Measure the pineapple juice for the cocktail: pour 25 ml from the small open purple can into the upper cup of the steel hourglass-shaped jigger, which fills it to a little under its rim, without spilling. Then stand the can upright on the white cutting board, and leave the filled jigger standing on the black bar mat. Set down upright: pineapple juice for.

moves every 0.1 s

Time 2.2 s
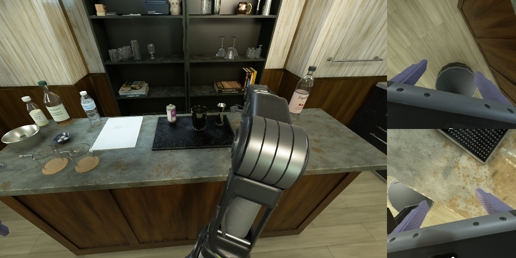C538 R552625373500600500565500576110e527542294 L357624285500600500565500576110e417550226

R500499499 L500499499
R497499500
R492499503
R484499505
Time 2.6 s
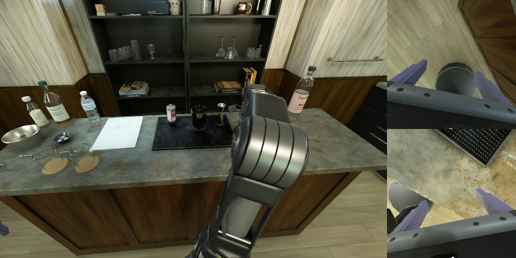C538 R549625374500600500565500576110e527542294 L357624285500600500565500576110e417550226

R476500507
R466500509
R458499512500500500496
R454499515
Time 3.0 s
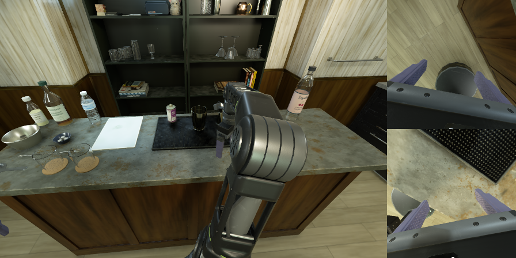C538 R533625380501600499565500576106e527542296 L357624285500600500565500576110e417550226

R453500518
R453500521501503501500
R453499523502509502500
R455499525504513504500
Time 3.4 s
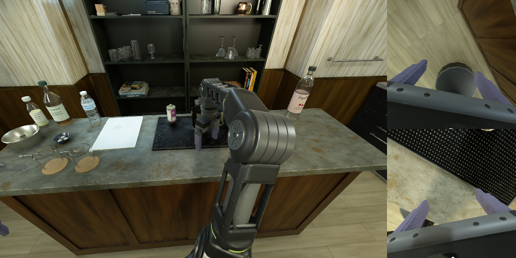C538 R512625390499600501572500570106e529545305 L357624285500600500565500576110e418550226

R459499526507514506497
R462499525509515507500
R466499525510515507500
R470499524510514506500
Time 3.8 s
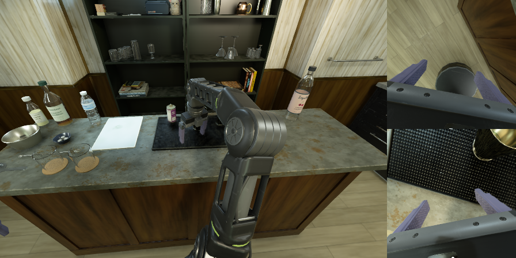C538 R496625401492599514585500552103e529547311 L357624285500600500565500576110e418550226

R472498524510514506500
R474498523511514506497
R476498523512514505496
R477498522512514504500
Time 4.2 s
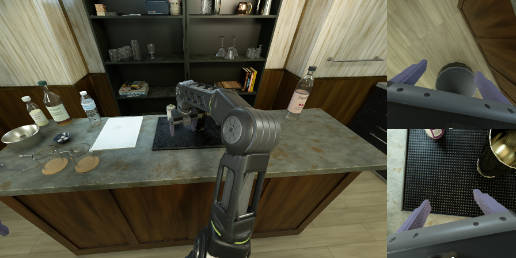C538 R485625412489594532595500532099e528548314 L357624285500600500565500576110e418550226

R479498522512514504500
R481498522512514503500
R482498521512514502500
R483498520513514501500
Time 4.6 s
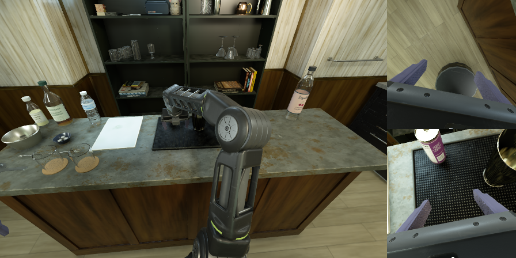C538 R475624422495587549599500511099e526550318 L357624285500600500565500576110e418550226

R484497519513514501496e494508514
R485497519513514501500e491509517
R487498519513514500495
R486497518513514499500
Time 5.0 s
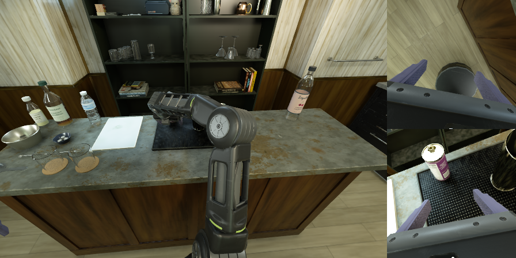C538 R468624431506577564600500490094e521554325 L357624285500600500565500576110e418549226

R488497518512514498500
R488497517512514497500
R489497516513514497500
R490496514513514496500
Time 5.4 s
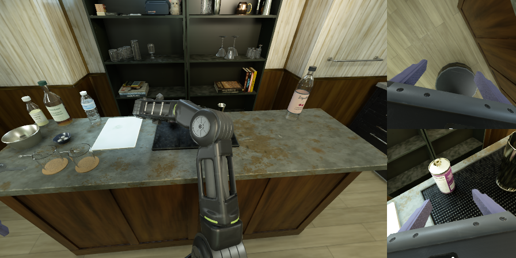C538 R463623438524564573595500469094e511560333 L357624285500600500565500576110e418549226

R491496513512514495496
R492497512512513495500
R494498511511513495495e460522508
R495498509510512495500e460521504
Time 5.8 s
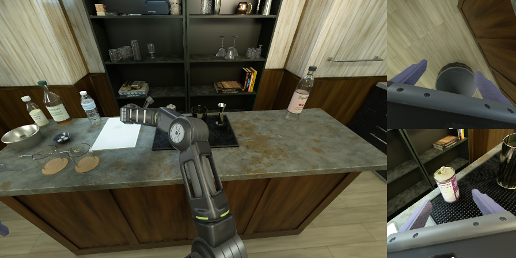C538 R460622444543549576587500450090e496570339 L357624285500600500565500576110e418549226

R495497506508510495500e466521502
R499498504506507496500e474516500
R500499503504504498500e482511499
R501499501502502499500
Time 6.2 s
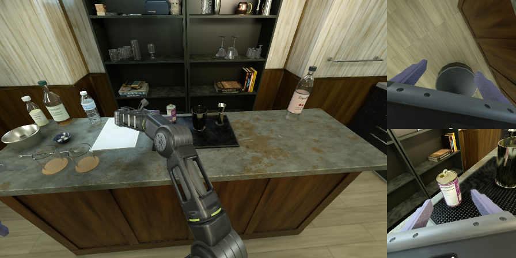C538 R459622446553541574582500442089e485577339 L357624284500600500565500576110e418549226

R501499500501501499500
hold
hold
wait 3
R501498498
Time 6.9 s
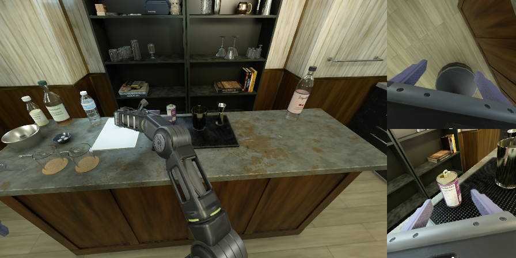C538 R459622447553541574581500442089e484577339 L357624285500600500565500576110e418549226

hold
R501498499
hold
R501499499
R501500499
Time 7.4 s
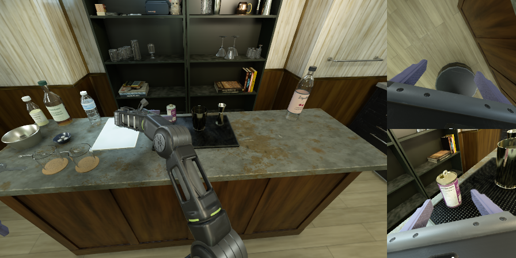C538 R459622446553541574581500442089e484577339 L357624285500600500565500576110e418549226

R503501502
R505502505
R508504510e496504500
R511507514e493506500
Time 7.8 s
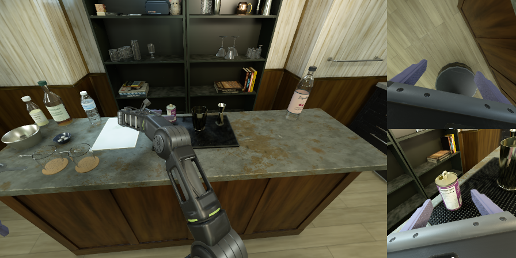C538 R462624450554540574581500442089e483578340 L357624285500600500565500576110e418549226

R513509517e495510503
R515510519
R514509517
R512507514500500500491
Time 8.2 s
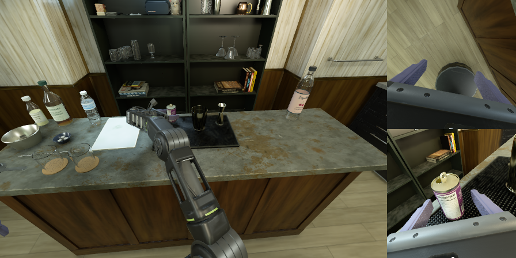C538 R468628458554541574581500441089e482583342 L357624284500600500565500576110e418549226

R508505510
R505503506
R503501502
hold
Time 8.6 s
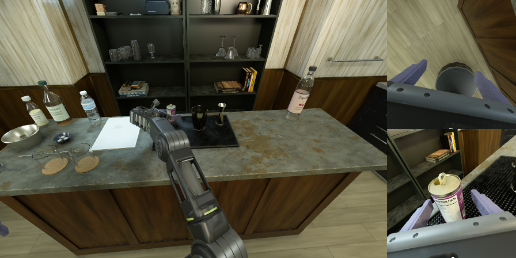C538 R469630461554541574581499441089e483586344 L357624285500600500565500576110e418549226

hold
hold
hold
hold
R501499498500500500463
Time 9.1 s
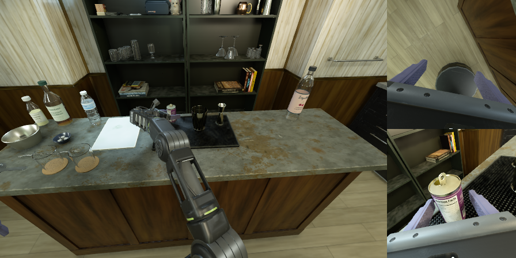C538 R469630461554541574581499441076e483586344 L357624285500600500565500576110e418549226

hold
hold
R500499499
hold
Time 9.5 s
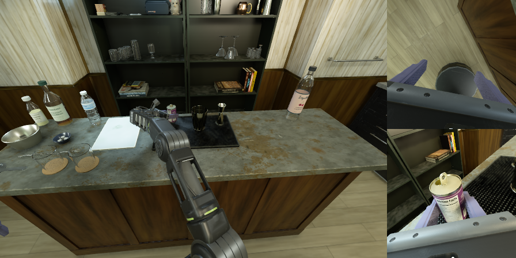C538 R469630461554541574581499441052e483586344 L357624285500600500565500576110e418549226

hold
hold
hold
hold
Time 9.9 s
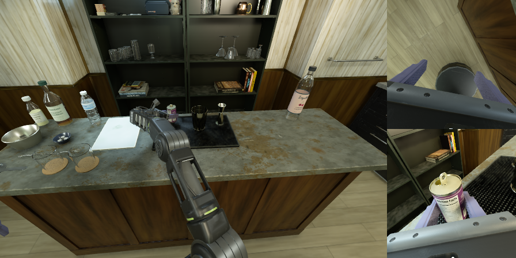C538 R469630461554541574581499441052e483586344 L357624285500600500565500576110e418549226

hold
R501494499
R502488500
R506481502501498500500
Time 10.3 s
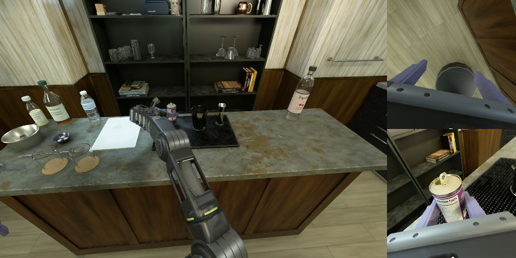C538 R470627461553541574581499442052e483585343 L357624284500600500565500576110e418549226

R512477503501496500500
R520474506500492501500
R526473508499488500500
R532474507496485499500
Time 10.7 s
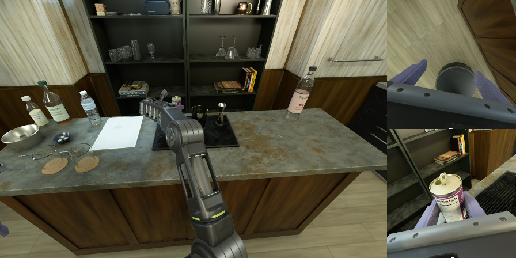C538 R479616465542541581589498454052e493573340 L357624284500600500565500576110e418549226

R535476505493485499500
R536477503491485498500
R537478501491485497500
R537479500491485497500
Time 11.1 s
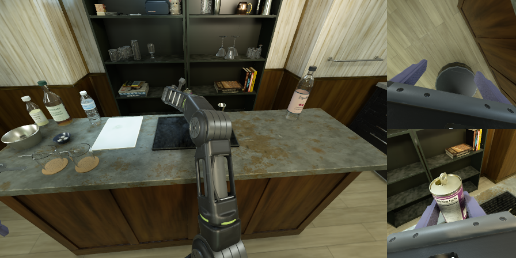C538 R495607467525551582597491477052e510561334 L357624285500600500565500576110e418549226

R538480498491485496500
R538481497492485495500
R539481495493485495500
R540481494493485495500
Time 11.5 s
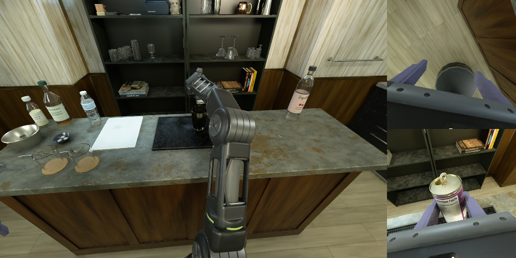C538 R512600466510560580598483501052e523557329 L357624285500600500565500576110e418550226

R540482493494484495500
R540485491496483496500
R541486490497483497500
R540489488498483498500
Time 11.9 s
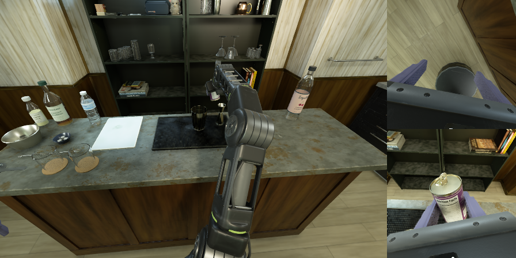C538 R530594462494564576594478526052e532557326 L357624285500600500565500576110e417550226

R539493486499482499500
R537498485500482500500
R533502484500482500500
R527506484501483500500
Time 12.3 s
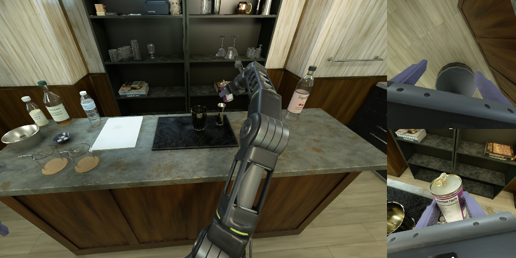C538 R545593456474564572584477550052e541560325 L357624285500600500565500576110e417550226

R521510485500485500500e521515503 L500500498
R514513487500488500500e519514503
R508513489500491500500
R502510492500494500500
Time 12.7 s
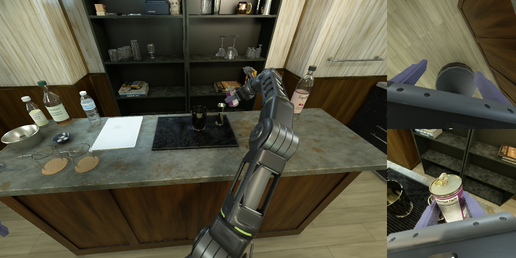C538 R550599452463564567574477563052e549565326 L357624284500600500565500576110e417550226

R499508495500497500500
R498504497
hold
hold
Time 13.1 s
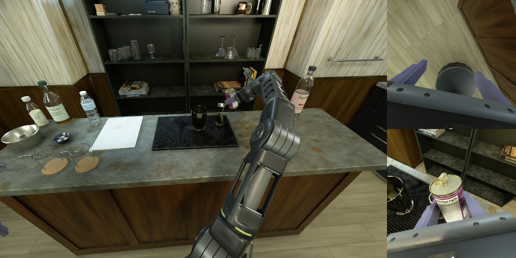C538 R550601451462564567573477564052e550565326 L357624284500600500565500576110e417550226

hold
hold
hold
hold
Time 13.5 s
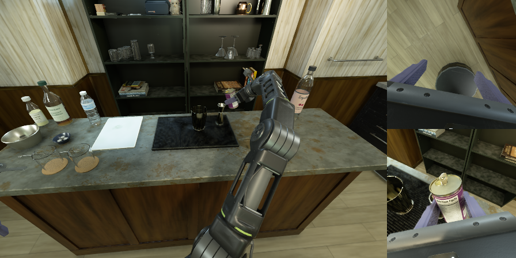C538 R550601451462564566573477564052e550565326 L357624284500600500565500576110e417550226

R499498498
hold
hold
hold
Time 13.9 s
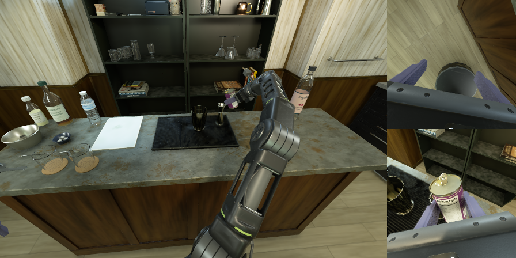C538 R550601451462564566573477564052e550565326 L357624284500600500565500576110e417550226

hold
hold
hold
hold
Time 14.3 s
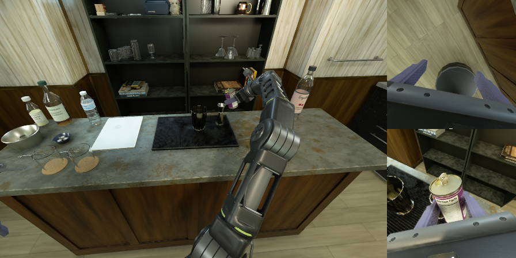C538 R550601451462564566573477564052e550565326 L357624284500600500565500576110e417550226

hold
hold
hold
R500500498499500497500
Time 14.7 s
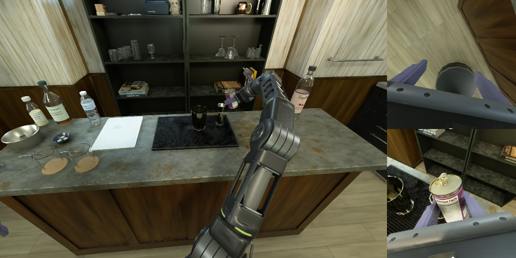C538 R550601451462565566573477564052e550565326 L357624284500600500565500576110e417550226

R501502497498500493500
R502504497498500489500
R503505497497500486500
R504506497496500483500
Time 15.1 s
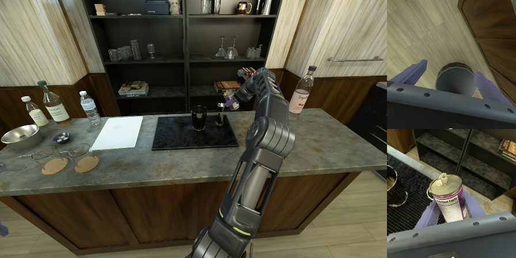C538 R551604451474573563568467566052e546564326 L357624284500600500565500576110e417550226

R505506497496500483500
R505507497497500485500
R505507497498500488500
R504504497498500491500
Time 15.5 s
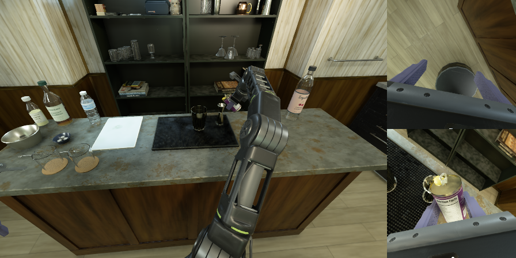C538 R553608450490580559560457568052e542562327 L357624284500600500565500576110e417550226

R502501498499500495500
R501499498500500497500
R501499498499500497500
R501498498499500496500
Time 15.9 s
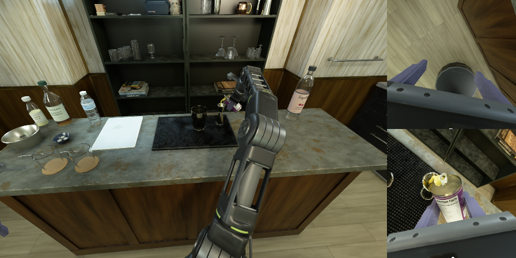C538 R553608450495581558557455568052e541562328 L357624284500600500565500576110e417549226

R501499498500500496500
R501498498500500497500
R501498498499500497500
R500499498499500497500
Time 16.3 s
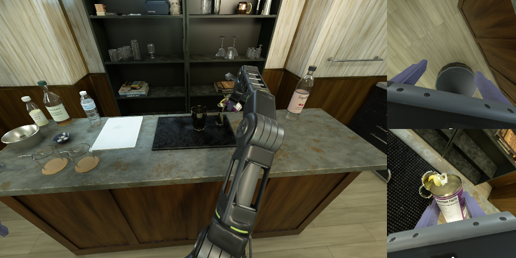C538 R554608450499582557555452569052e540562328 L357624284500600500565500576110e417550226

R500498498500500498500
R500498498500500499500
hold
hold
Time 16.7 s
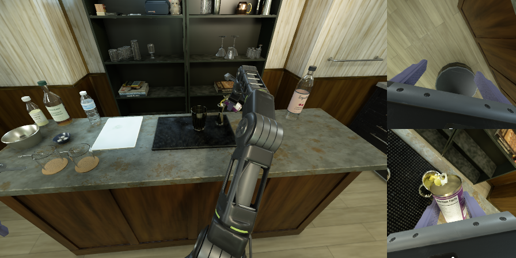C538 R554608450501582557554452569052e540562328 L357624284500600500565500576110e417550226

hold
hold
hold
hold
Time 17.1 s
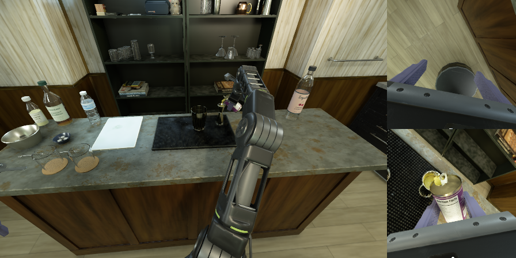C538 R554608450501582557554452569052e540562328 L357624284500600500565500576110e417550226

hold
hold
hold
hold
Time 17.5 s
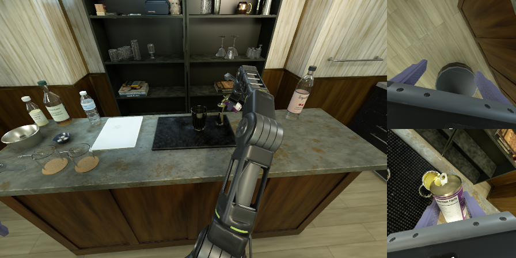C538 R554608450501582557554452569052e540562328 L357624284500600500565500576110e417550226

hold
hold
R500497498
R499495499
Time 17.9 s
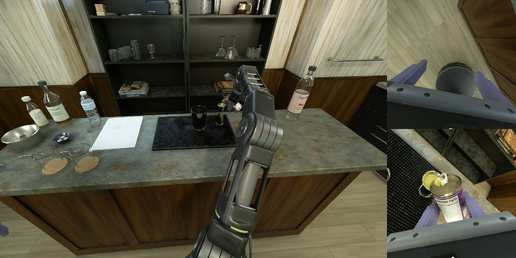C538 R554608450501582557554452569052e540562328 L357624284500600500565500576110e417550226

R497494499501500502500
R497495499501500505500
R497494498502500507500
R497493499502500509500
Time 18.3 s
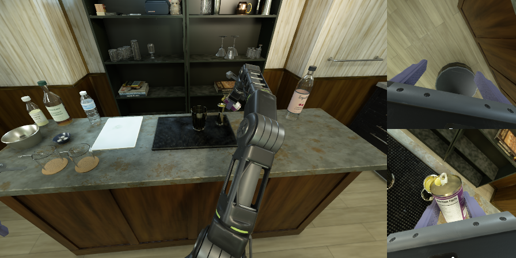C538 R552606450494581559558455568052e541562328 L357624284500600500565500576110e417550226

R497493499502500510500
R497495499502500509500
R498496499502500507500
R498496498502500505500
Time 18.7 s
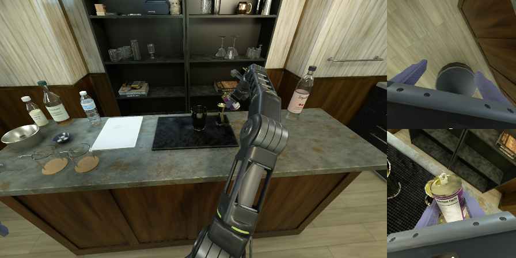C538 R551605451484578561563461567052e543563328 L357624284500600500565500576110e417550226

hold
hold
hold
hold
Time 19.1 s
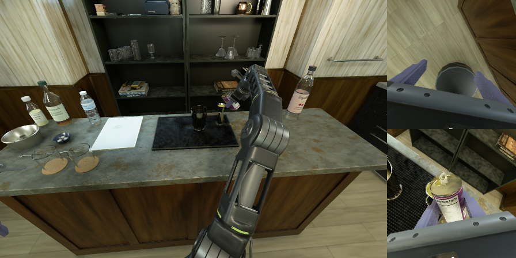C538 R551605451483577561564461567052e543562327 L357624284500600500565500576110e417550226

hold
hold
hold
hold
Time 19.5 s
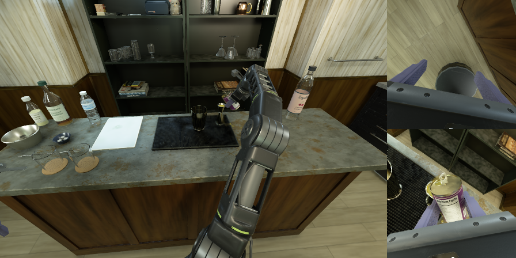C538 R551605451483577561564461567052e543562327 L357624284500600500565500576110e417550226

hold
hold
hold
hold
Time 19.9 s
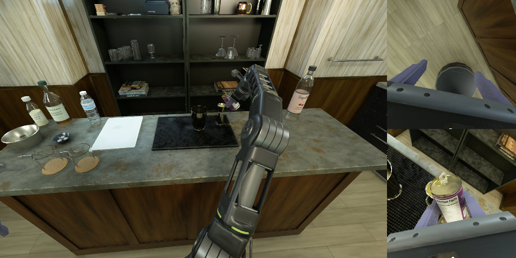C538 R551605451483577561564461567052e543562327 L357624284500600500565500576110e417550226

R501499497499500497500
R502500495499500493500
R502501495498500491500
R502503496498500490500
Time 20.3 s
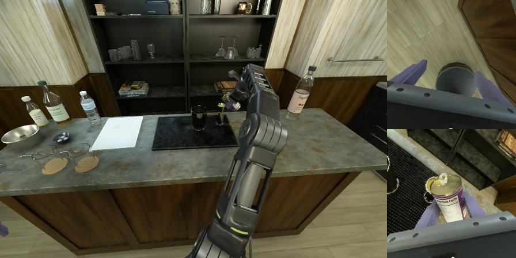C538 R552606450492580559559456568052e542561327 L357624284500600500565500576110e417550226

R502503497498500489500
R502502498498500490500
R502501498498500491500
R501499498499500493500
